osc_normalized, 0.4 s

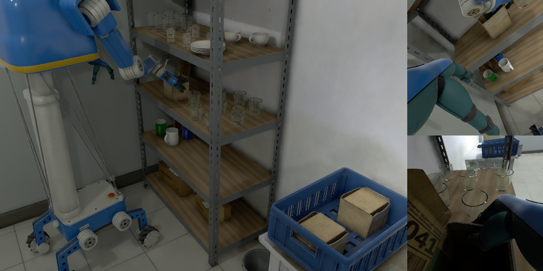R 605 -124 68, 69 -15 -71, -33 -94 -13, 0, tips 14 36 124, 21 49 125, 4 52 124. L 268 149 130, 0 0 -100, -100 0 0, 96, tips 15 12 123, 21 -106 124, 4 -106 125. Base. Camera -618 -1598 771, 61 65 -46, 73 -68 0

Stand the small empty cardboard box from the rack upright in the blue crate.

[-0.023, 0.002, 0.117, 0.001, 0.001, 0.007, 1.00, 0.000, 0.000, 0.000, 0.000, 0.000, 0.000, 0.000, 0.000, 0.000, 0.000, 0.000, 0.000, 0.000, 0.000, 0.000, -1.00, 0.000, 0.000, 0.000, 0.000, 0.000, 0.000, 0.000, 0.000, 0.000, 0.000, 0.000, 0.000]
